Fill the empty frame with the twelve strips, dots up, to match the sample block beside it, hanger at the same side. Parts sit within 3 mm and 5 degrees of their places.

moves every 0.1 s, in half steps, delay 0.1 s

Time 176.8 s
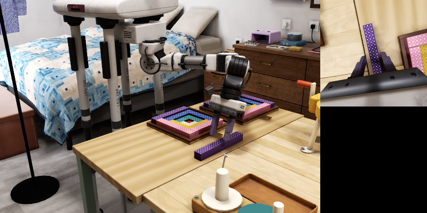C519 R541620501473594479436499577046e567582603

R500512500
R500520500
R500522500
R500518500
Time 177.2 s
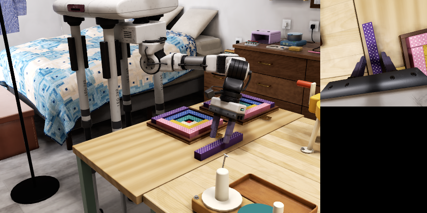C519 R541623501473594479436499577046e568583603

R501510502
hold
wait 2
R500502500500500500460
R500500500500500500460
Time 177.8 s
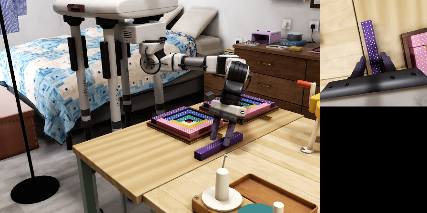C519 R541624501473594479436499577046e568584603

R500500500500500500460
hold
R500500500500500500460
R500500500500500500471
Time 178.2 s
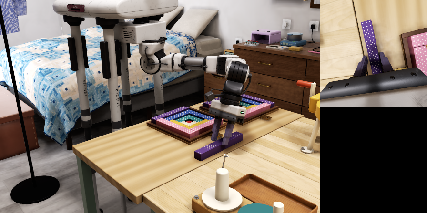C519 R541624501473594479436499577029e568584603

hold
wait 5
R500464500
R499432503500498500500
R497432517500488500500
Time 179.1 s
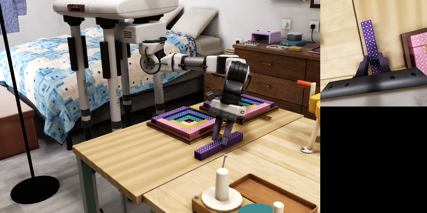C519 R541620501473594479436499577029e568580603

R496458531500478500500e515482533
R498480544500468500500e522492548
R500488550500462500500e524494558
R498492556500460500500
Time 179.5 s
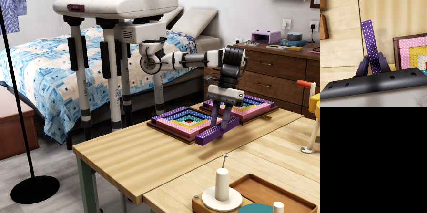C519 R541612508478594474423500564029e572578613

R498494556501462502500
R498496556501462502500
R498496556501460502500
R498496556500460500500
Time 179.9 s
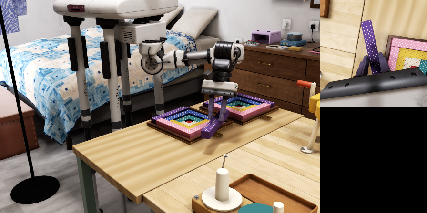C519 R540611520486594469408499540029e575575625

R498496556500460500500
R497498557500460500500
R498500556500462500500
R498500556501462502500
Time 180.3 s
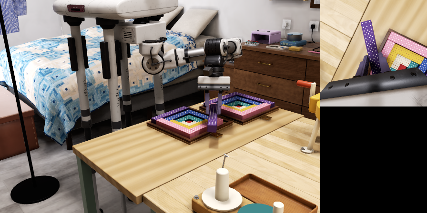C519 R540610532496594466401500511029e577571637

R498500556501460502500
R497502557500460500500
R498502559502460499500
R499504558502460499500
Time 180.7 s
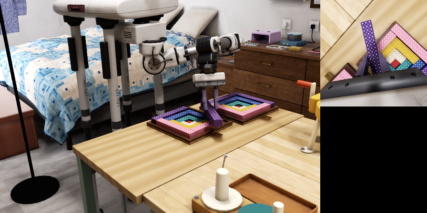C519 R540610544506594466402500483029e576566647

R499504558500460500500
R498506559500462500500e495488539
R497506557501462502500
R497508554501462502500
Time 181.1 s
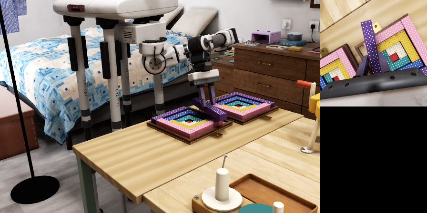C519 R540611556515594469410500456029e575563655

R498508549500466500500
R499508539500474500500
R499506527500482500500
R500504514501490502500
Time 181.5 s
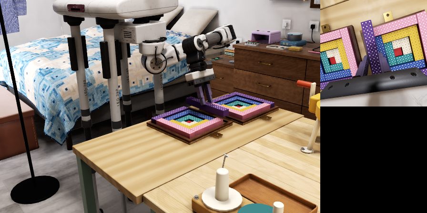C519 R540613565522594473423500437029e573560660

hold
hold
hold
R496514501503500501500
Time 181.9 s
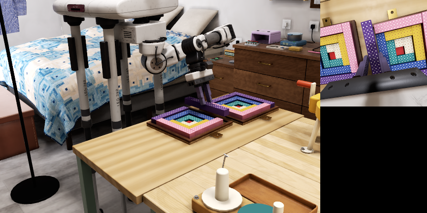C519 R540613567522594474424499434029e573560660

R496526501504500502500
R494526499504500502500
R496518498502500503500
R498512497502500503500
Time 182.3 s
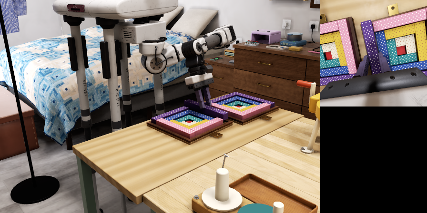C519 R539618567521595476425500434029e574562658

R501512497
R502508496
R502506496
R501506497499500498500
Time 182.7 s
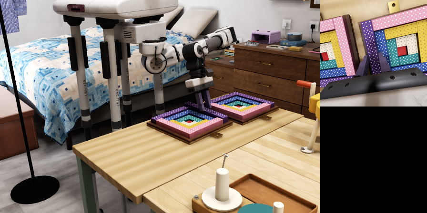C519 R539620566520595477425500434029e574563658

R500508500495500496500
R500510500495500496500
R501508502496500498500
R500504500
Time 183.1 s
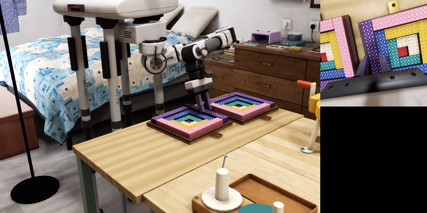C519 R539622566521594475424500434029e574563658

hold
hold
R500500500500500500517
hold
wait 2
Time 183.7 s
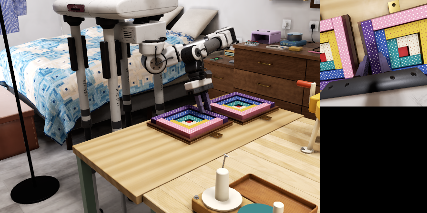C519 R539622566522594474424500434029e574563659

hold
hold
hold
hold
R500470500
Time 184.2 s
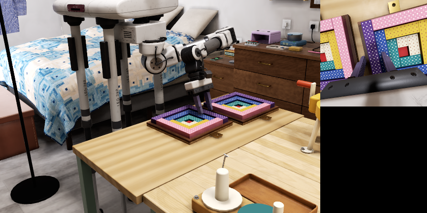C519 R539622566522594474424500434046e574563659

R501438502
R499412503
R496404505
R494406509
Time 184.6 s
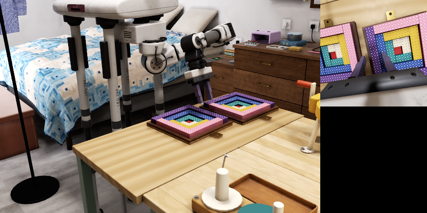C519 R539606567522594474424500435046e572557660

R495418510
R494440509e493484500
R494464506e496490498
R498484504
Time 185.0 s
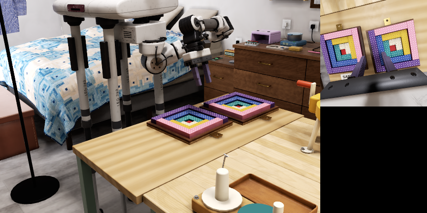C519 R537592568522594474424499435046e570552661

hold
R500500500
hold
hold
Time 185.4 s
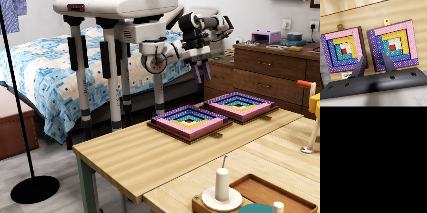C519 R537592569522594474424500434046e570552661

hold
hold
hold
hold
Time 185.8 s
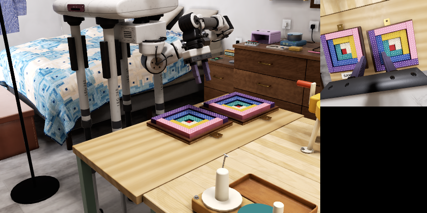C519 R537592569522594474424500434046e570552661

hold
hold
hold
hold
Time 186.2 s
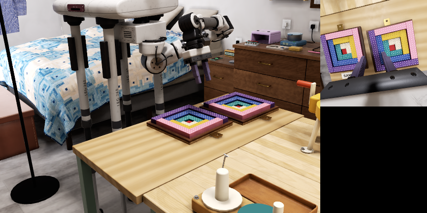C519 R537592569522594474424500434046e570552661

done
